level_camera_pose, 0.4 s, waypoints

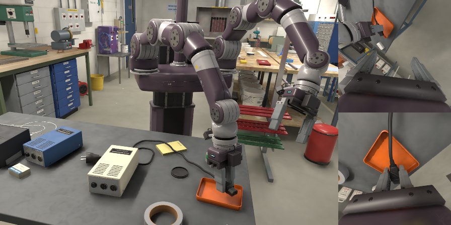R 185 459 597, 10 98 -15, 82 0 57, 27. L 359 301 643, -36 85 -38, 90 42 9, 94. Base. Camera 505, 2 37 93, 100 -4 0
R546615399510598485582500557027 L590575411464585462590542509094 B500500500

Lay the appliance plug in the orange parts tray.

R545621401509599486582500557000
